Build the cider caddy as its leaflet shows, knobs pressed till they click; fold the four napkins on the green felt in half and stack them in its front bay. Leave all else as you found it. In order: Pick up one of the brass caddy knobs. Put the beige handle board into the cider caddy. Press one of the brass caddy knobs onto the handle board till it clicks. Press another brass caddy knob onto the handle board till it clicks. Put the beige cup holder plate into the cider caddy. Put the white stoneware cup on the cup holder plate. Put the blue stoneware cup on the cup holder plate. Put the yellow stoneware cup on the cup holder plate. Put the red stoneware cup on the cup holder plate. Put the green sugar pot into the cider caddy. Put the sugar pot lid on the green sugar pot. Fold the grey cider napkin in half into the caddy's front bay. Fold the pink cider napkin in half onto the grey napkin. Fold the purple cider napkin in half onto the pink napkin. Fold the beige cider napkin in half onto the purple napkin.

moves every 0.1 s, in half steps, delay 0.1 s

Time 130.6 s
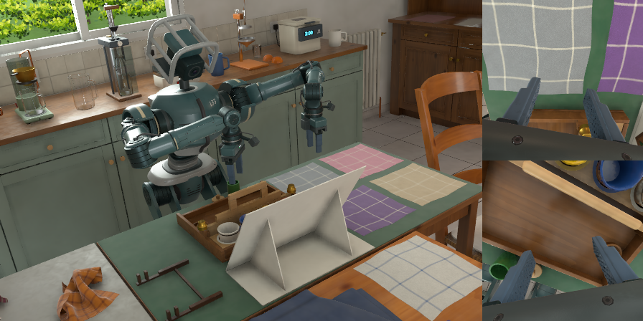C524 R479689626500600500475500403071e412647597 L552686670500600500536500407054e560635745

R459514510500468500500
R459514510500468500500
R459514510501468503500
R460514508501468503500
R460514508500468500500
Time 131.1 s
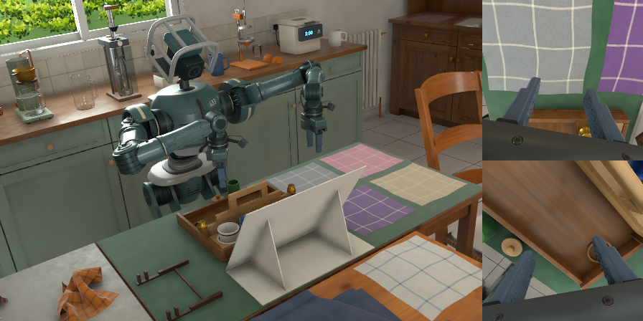C524 R467693629500600500505500400071e402650595 L552686670500600500536500407054e560635745

R459514510500468500500
R459514510500468500500
R459514510500468500500
R460514508500468500500
R460514508499470502500
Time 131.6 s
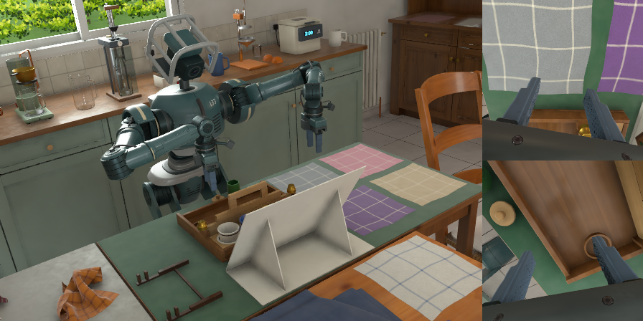C524 R456696632501600500535500406071e393653594 L552686670500600500536500407054e560635745

R462512507501472503500
R472508506502478501500
R484506505500486500500
R492504503
hold
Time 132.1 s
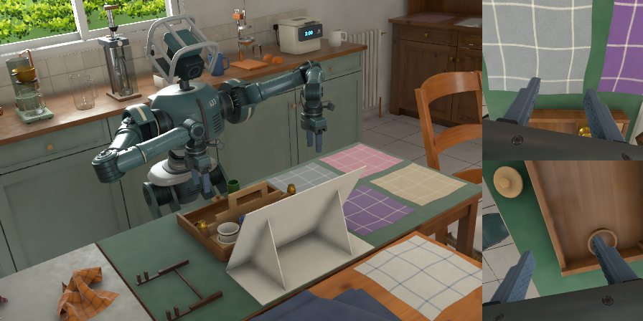C524 R449699633500600500554500416071e385655594 L552686670500600500536500407054e560635745

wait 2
B500501500
B498505500
B496511500
B493518499
B492523499
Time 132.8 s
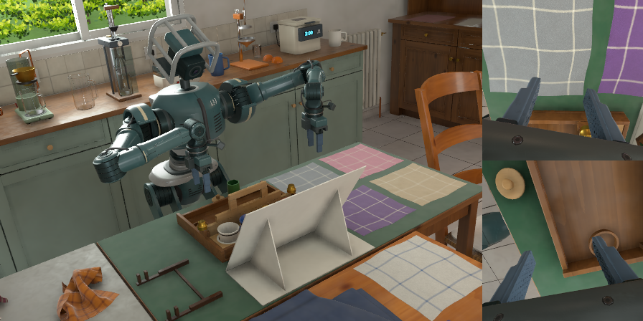C524 R450699635500600500554500416071e387655596 L553686672500600500536500407054e561635747

B490527499
B489531499
B488534498
B488535498
B488535499
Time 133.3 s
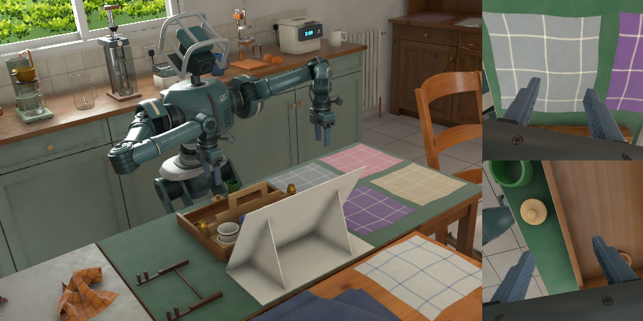C524 R459699649500600500553500415071e396655610 L563686685500600500535500407054e571635760

B488534499
B488532498
B489529498
B491526499
B493521500
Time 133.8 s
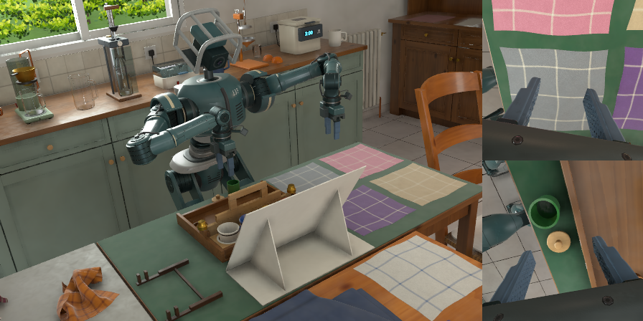C524 R470699664500600500553500415071e406655625 L574686700500600500535500406054e582635774

B494516500
B496509499
hold
hold
hold
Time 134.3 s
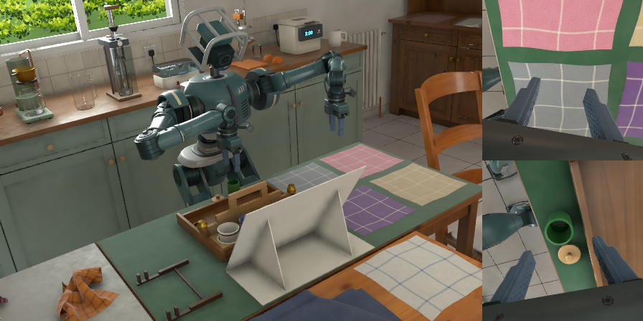C524 R474699670500600500552500415071e411655632 L578686706500600500535500406054e587635781

hold
hold
R500508500
R499516502500500500497
R499528506
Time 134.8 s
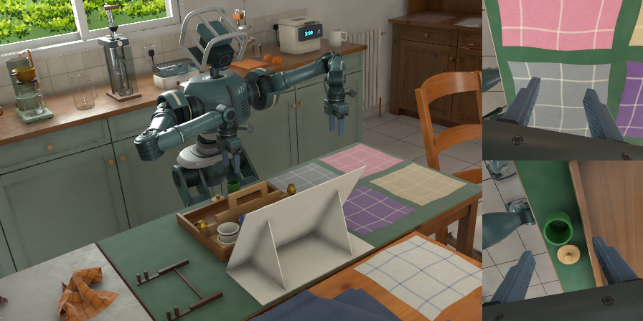C524 R474701670500600500552500415068e410656632 L578686705500600500535500406054e587635780

R499538506500500500497
R497544505
R497544505500500500497
R500540504
R499536502
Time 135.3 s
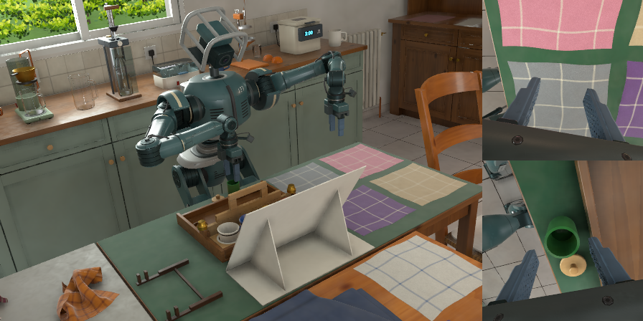C524 R474712672500600500552500415062e410662632 L578686706500600500535500406054e587635780

R500532500
R500530500
R500522500
R500512500500500500497
R500506500
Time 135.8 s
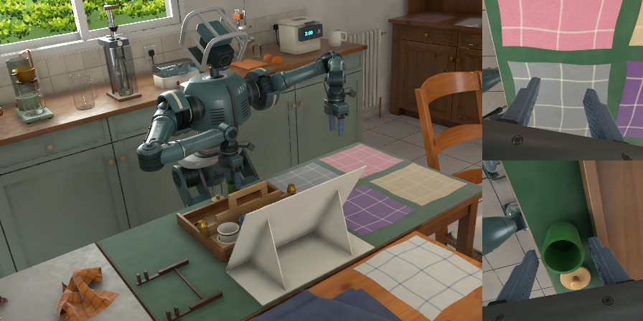C524 R474719672500600500552500415060e410666633 L578686705500600500535500406054e587635780

hold
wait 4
R500500500500500500497
hold
R500500500500500500497
R500500500500500500497
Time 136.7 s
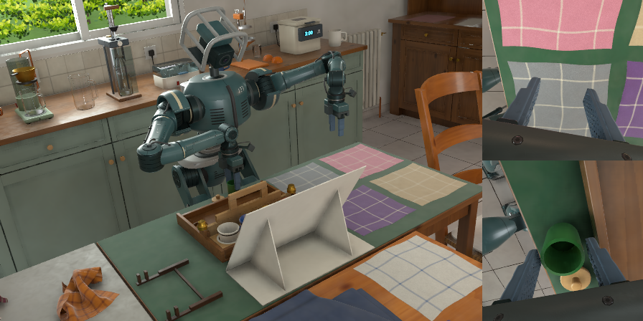C524 R474719672500600500552500415055e410666633 L578686706500600500535500406054e587635780

hold
R500500500500500500497
hold
R500500500500500500497
hold
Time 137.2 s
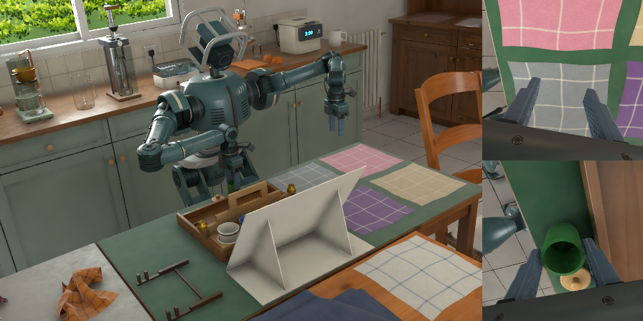C524 R474719672500600500552500415050e410666633 L578686706500600500535500406054e587635780

R500500500500500500497
hold
hold
R500500500500500500497
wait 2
R500490500
R500478500
R500462500
R500450500
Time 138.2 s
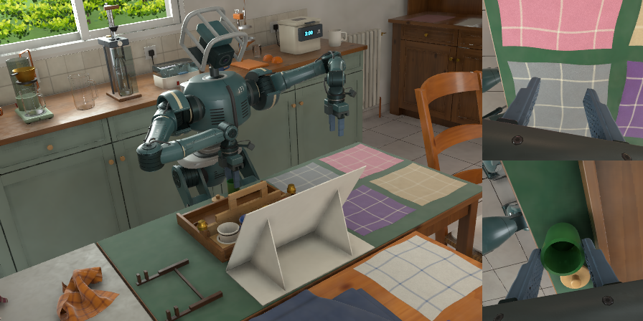C524 R474717672500600500552500415047e410665633 L578686705500600500535500406054e587635780

R497444496
R495446488
R487460468
R478476448
R468486432
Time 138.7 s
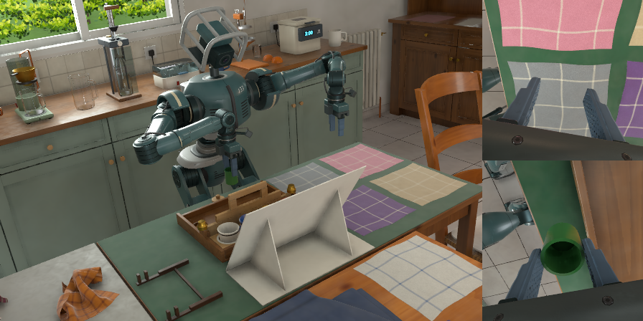C524 R472703667500600500552500415047e404658633 L578686706500600500535500406054e587635780

R465492423
R464496418e432490519
R464496418
R464496418
R464496418
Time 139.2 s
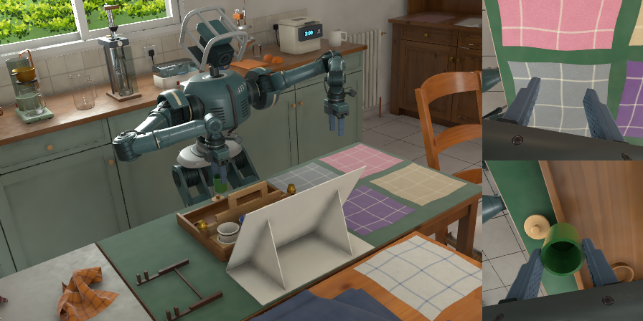C524 R463701648500600500552500415047e389656637 L578686705500600500535500406054e587634780

R464494418
R464494418
R465496421
R465496423
R469500430
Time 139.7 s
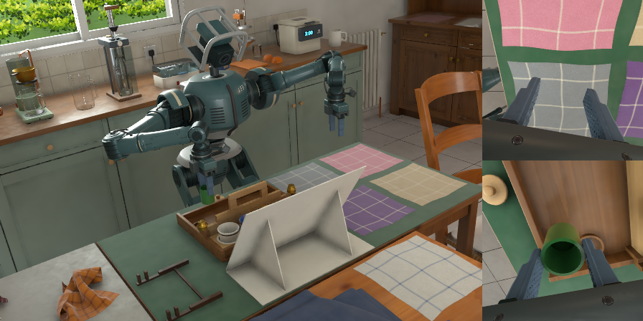C524 R453700626500600500552500415047e380656641 L578686706500600500535500406054e587634780

R476502442
R483504459
R490504477
R497502489
hold
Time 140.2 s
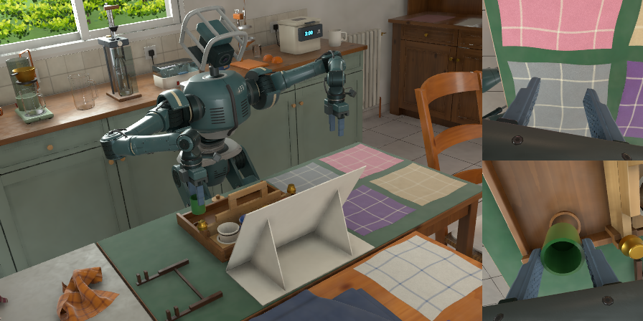C524 R447701612500600500553500415047e379656642 L578686705500600500535500406054e587634780

hold
hold
R502504501
R502508501
R502518501
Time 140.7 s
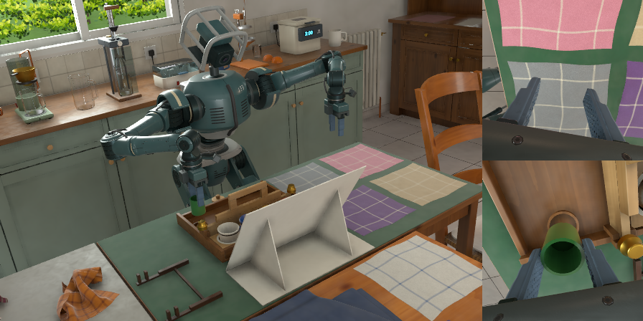C524 R447701612500600500552500415047e379656642 L578686705500600500535500406054e587634780

R503524499
R503530499
R504532500
R504532500
R502528501
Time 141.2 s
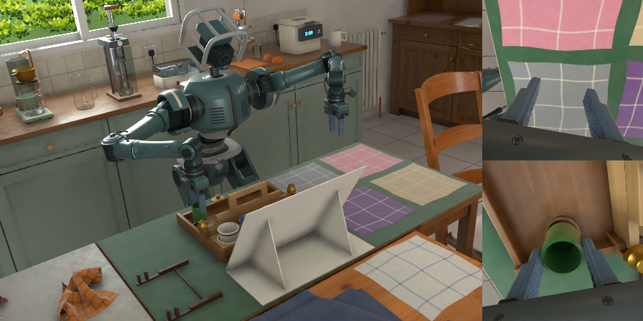C524 R448709612500600500552500415047e379658642 L578686705500600500535500406054e587634780

R502518501
R502512501
hold
hold
hold
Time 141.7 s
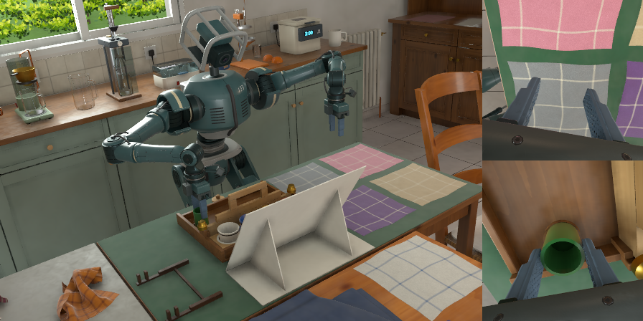C524 R448713612500600500552500415047e379660641 L578686705500600500535500406054e587634780

R498498499
R496500498
R493502496
R492504498
R494504499
R497504501
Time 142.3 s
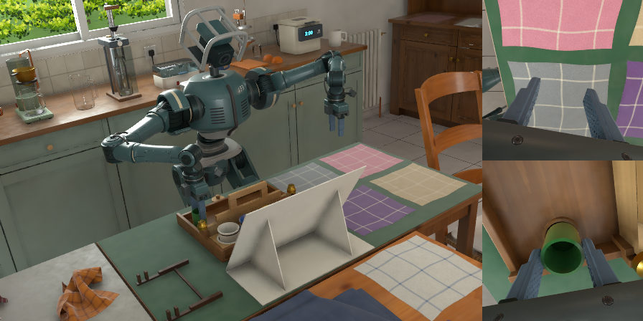C524 R447713611500600500552500415047e378660642 L578686705500600500535500406054e587634780

R500506500
R500508500
R500506500
hold
R500502500
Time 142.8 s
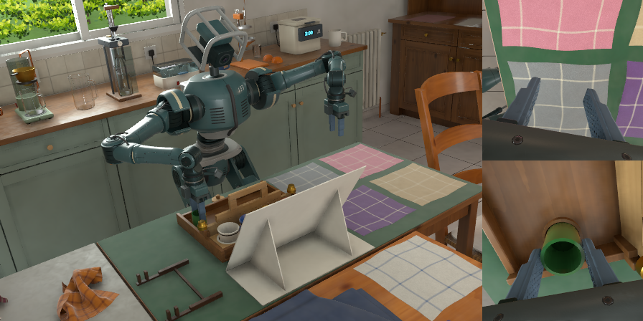C524 R447715611500600500552500415047e378660642 L578686705500600500535500406054e587634780

hold
R500500500
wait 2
R500500500
R500502500
R500506500
R500508500
R500506500
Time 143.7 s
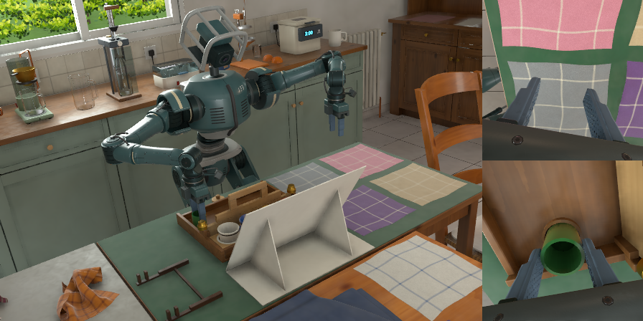C524 R447716611500600500552500415047e378661642 L578686705500600500535500406054e587634780

hold
R500502500
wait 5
R500500500
R500500500500500500512
hold
hold
